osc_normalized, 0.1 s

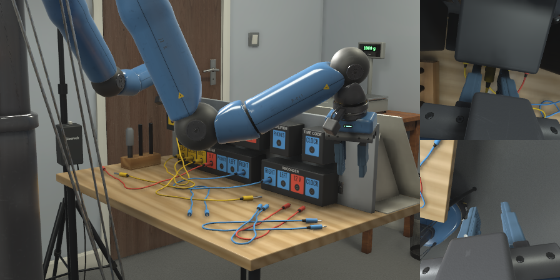R 463 -458 212, 23 12 -97, 48 -88 0, 34. L 637 454 170, 35 3 -94, 7 -100 0, 27. Base. Camera -463 -1266 500, 56 81 -19, 82 -57 0

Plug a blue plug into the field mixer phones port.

[0.000, 0.000, 0.000, 0.000, 0.000, 0.000, 0.28, -0.023, 0.001, 0.063, 0.000, 0.000, 0.000, 0.44, 0.000, 0.000, 0.000]
